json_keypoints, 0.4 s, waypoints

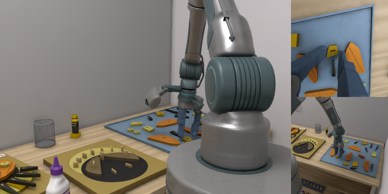R 486 -173 37, 3 10 -99, 23 97 10, 37. Base. Camera -499 519 472, 86 -46 -24, -47 -88 0
{"arm": {"points": [482.9, -185.4, 156.6, 479.4, -200.9, 34.3, 492.6, -145.7, 40.2]}, "base": [0.0, 0.0, 0.000]}

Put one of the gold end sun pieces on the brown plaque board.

{"arm": {"points": [481.6, -184.6, 136.3, 479.3, -200.5, 14.0, 492.4, -145.3, 19.9]}, "base": [0.0, 0.1, 0.000]}
